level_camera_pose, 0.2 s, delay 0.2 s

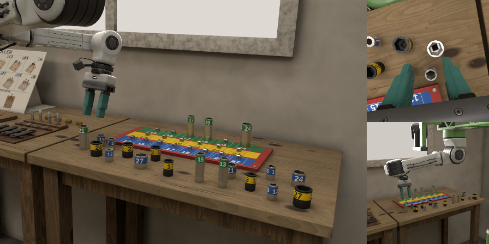R -272 251 1108, -14 96 -25, -87 0 50, 45. Base. Camera 356, 1 24 97, 100 -4 0
R432563527486596475413500550045 B500500500

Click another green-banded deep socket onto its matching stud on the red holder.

R425568523496600492413500550045
